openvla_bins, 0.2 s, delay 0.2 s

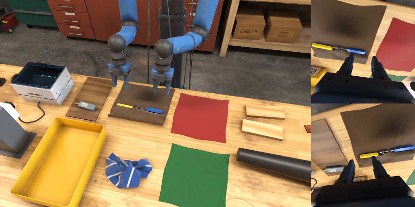R -174 -94 1112, -2 78 63, 97 17 -18, 50. L 29 -62 1075, -2 78 63, 97 17 -19, 50. Camera 1799, -4 -62 -78

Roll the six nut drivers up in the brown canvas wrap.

130 104 140 106 125 132 136 140 106 139 106 125 132 135
